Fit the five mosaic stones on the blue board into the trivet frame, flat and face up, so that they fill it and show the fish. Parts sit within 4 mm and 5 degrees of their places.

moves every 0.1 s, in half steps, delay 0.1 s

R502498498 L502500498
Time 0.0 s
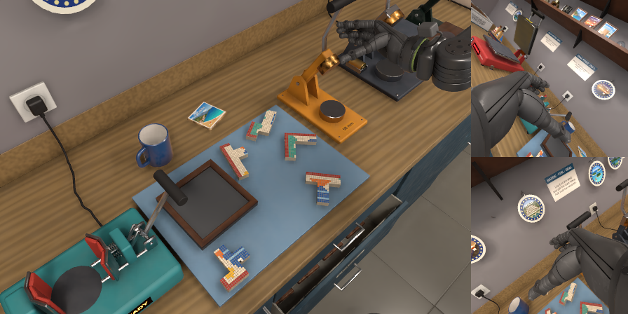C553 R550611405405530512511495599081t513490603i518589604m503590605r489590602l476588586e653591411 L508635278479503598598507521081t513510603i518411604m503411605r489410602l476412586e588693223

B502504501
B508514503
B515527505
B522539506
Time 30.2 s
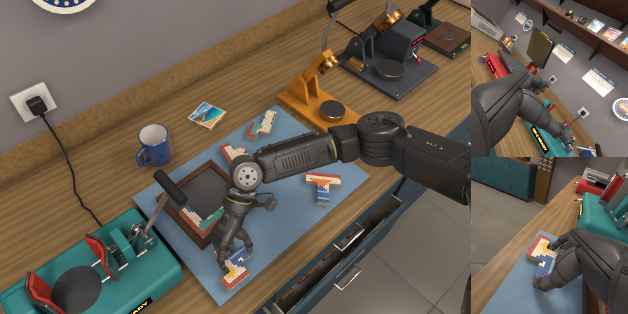C553 R498703334527591468424500436038t513504604i512574605m506536562r492534555l482532550e574651377 L477635246474503597596507525081t513510603i518411604m503411605r489410602l476412586e558693196

R502500498t501516499i502483499m500500499r499500499l500501499
Rt502532495i504466493m500500497r499500497l500500498
Rt503544488i505457486l501500498
Rm500500497l501500498
Rt503545487i504457485m500500497r500500498l501501498
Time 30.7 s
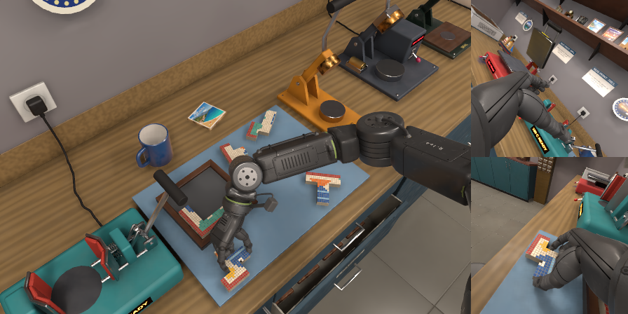C553 R498703333527591468424500436035t513506605i514571605m506536559r491534553l482533548e574651377 L476635246474503597596507525081t513510603i518411604m503411605r489410602l476412586e558693196

Rt504544487r500500498
Rm500500497r500500498l500500498
hold
Rm500500497r500500498l500500498
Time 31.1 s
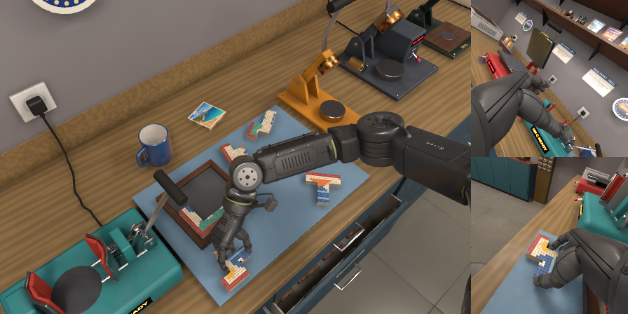C553 R498703333528591468424500435035t513507605i513571605m506536555r491534550l482533545e574651377 L476635246474503597596507525081t513510603i518411604m503411605r489410602l476412586e558693196

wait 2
Rm500501499r500501499l502498504
hold
Rl502498504
Rr500500499l502498504
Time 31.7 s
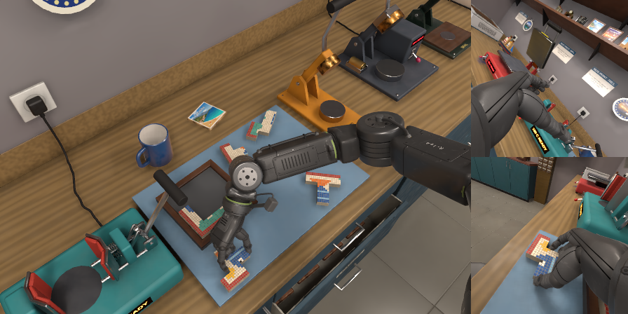C553 R498703333528591468424500435035t513507605i513571605m506537553r492535549l484530549e574651377 L476635246474503597596507525081t513510603i518411604m503411605r489410602l476412586e558693196

hold
Rl502498503
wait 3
R502484500498500500500
R502468502498502500500
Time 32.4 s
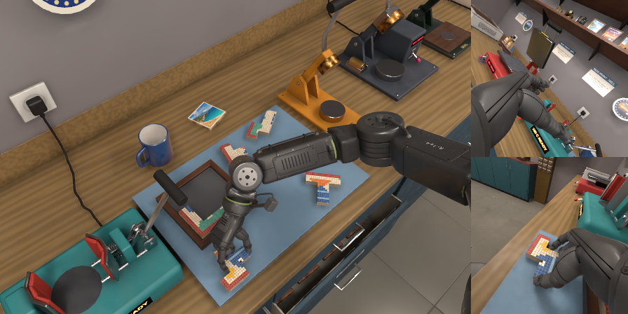C553 R498702333528590468424500435035t513507605i513571605m506537553r492534548l485528552e574651377 L476635246474503597596507525081t513510603i518411604m503411605r489410602l476412586e558693196

R496446508498510500500
R490434518498522500500
R481444527498534500500e515470520
R477464535498542500500e518474518
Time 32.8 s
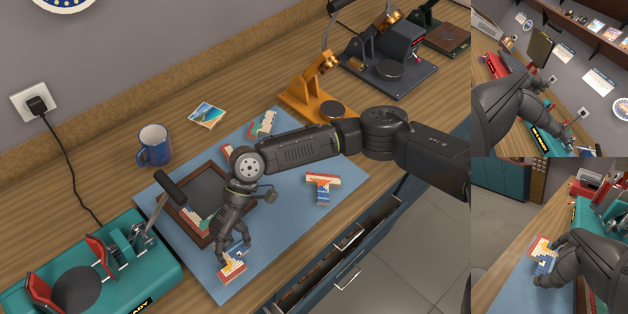C553 R497694336524590464417500444035t513507605i513571605m506537553r492534548l485528552e576647380 L476635246474503597596507525081t513510603i518411604m503411605r489410602l476412586e558693196

R475482539500546500500
R475492539500548500500
R475496541500548500500
R475498539500548500500
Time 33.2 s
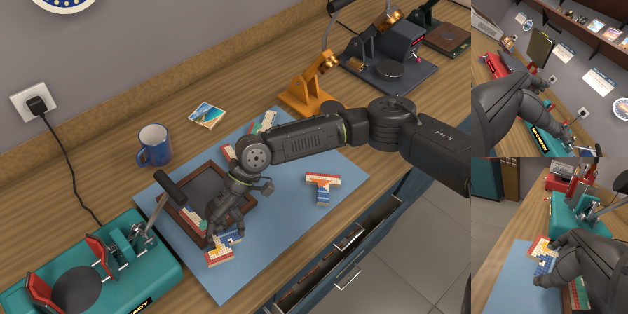C553 R492692342514590459405500468035t513507605i513571605m506537553r492534548l485528552e580644383 L476635247474503597596507525081t513510603i518411604m503411605r489410602l476412586e559693196

R475498539500548502500
R473498539500548502500
R473498539500548502500
R475498539500550500500
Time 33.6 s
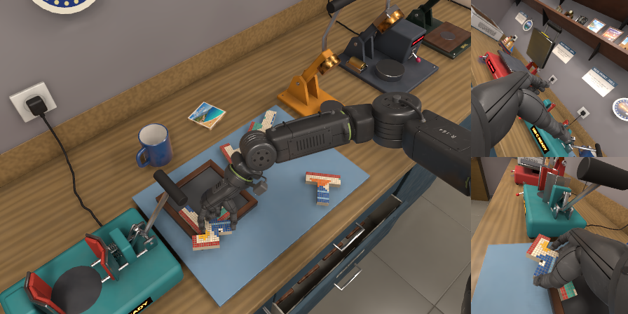C553 R486692349502590456400500495035t513507605i513571605m506537553r492534548l485528552e582643384 L476635247474503597596507525081t513510603i518411604m503411605r489410602l476412586e559693196

R475498539502550500500
R475496537502550500500
R473496537502548502500
R473498537500548502500
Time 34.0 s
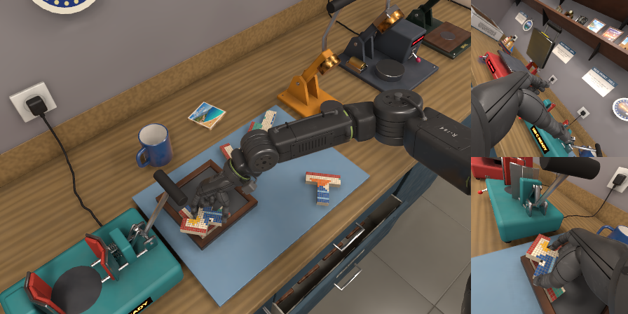C553 R481692356490590458403500524035t513507605i513571605m506537553r492534548l485528552e582642384 L476635247474503597596507525081t513510603i518411604m503411605r489410602l476412586e559693196

R473498537500548500500
R475498537500550500500
R475498537500550500500e480504491
R475498535500550500500
